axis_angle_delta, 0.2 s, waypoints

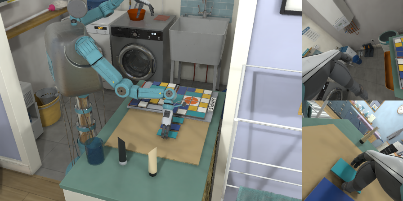R 323 -664 28, 0 0 -100, -70 -71 0, 63, tips 15 8 124, 22 86 125, 4 86 125. L 538 62 497, 0 0 -100, -100 0 0, 96, tips 15 12 123, 21 -106 124, 4 -106 125. Base. Camera -360 -1849 1084, 38 77 -52, 89 -45 -1

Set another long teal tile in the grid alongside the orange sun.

right position: 0.1 0.0 0.0; rotation: -0.66 -0.70 0.28 0.1; gripper: 5.0; thumb: 0.0 0.9 0.0; index: 0.0 -0.9 0.0; middle: 0.0 -0.8 0.0
left position: 0.0 0.0 0.1
